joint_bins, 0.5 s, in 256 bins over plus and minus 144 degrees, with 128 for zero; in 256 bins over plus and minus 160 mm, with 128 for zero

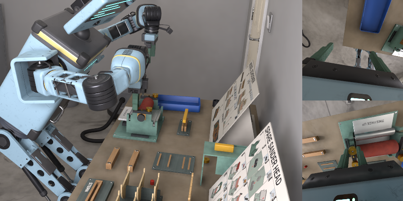R joints 131 39 -82 123 102 -96 -98, 405 -133 130, 0 1 -100, -7 100 1, 23. L joints 141 63 -78 125 -66 108 -114, 386 281 211, 0 0 -100, 0 -100 0, 110. Torso joints 320. Base. Camera 699 -1559 752, -15 91 -38, 98 18 4

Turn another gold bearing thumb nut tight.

131 128 125 128 129 130 165 0 128 128 128 128 128 128 128 255 126 128 128 128
